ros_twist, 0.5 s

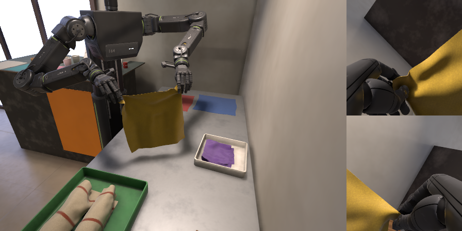R 488 -237 1096, 64 14 -76, 77 -17 61, 0, tips 12 33 106, 17 43 106, 5 42 106, -11 39 103, -23 40 92. L 582 -18 1097, 36 -30 -88, -67 57 -47, 0, tips 18 -56 95, 18 -65 106, 4 -35 103, -11 -38 102, -23 -40 91. Base. Camera 1092 -549 1383, -63 61 -48, 69 73 3

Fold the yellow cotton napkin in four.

right_twist: {linear: {x: 0.000, y: 0.000, z: 0.000}, angular: {x: 0.00, y: 0.00, z: 0.00}}
right_gripper: {position: 0.000}
right_thumb: {thumb_x: 0.000, thumb_y: 0.000, thumb_z: 0.000}
right_index: {index_x: 0.000, index_y: 0.000, index_z: 0.000}
right_middle: {middle_x: 0.000, middle_y: 0.000, middle_z: 0.000}
right_ring: {ring_x: 0.000, ring_y: 0.000, ring_z: 0.000}
right_little: {little_x: 0.000, little_y: 0.000, little_z: 0.000}
left_twist: {linear: {x: 0.000, y: 0.000, z: 0.000}, angular: {x: 0.00, y: 0.00, z: 0.00}}
left_gripper: {position: 0.000}
left_thumb: {thumb_x: 0.000, thumb_y: 0.000, thumb_z: 0.000}
left_index: {index_x: 0.000, index_y: 0.000, index_z: 0.000}
left_middle: {middle_x: 0.000, middle_y: 0.000, middle_z: 0.000}
left_ring: {ring_x: 0.000, ring_y: 0.000, ring_z: 0.000}
left_little: {little_x: 0.000, little_y: 0.000, little_z: 0.000}
cmd_vel: {linear: {x: 0.000, y: 0.000}, angular: {z: 0.000}}
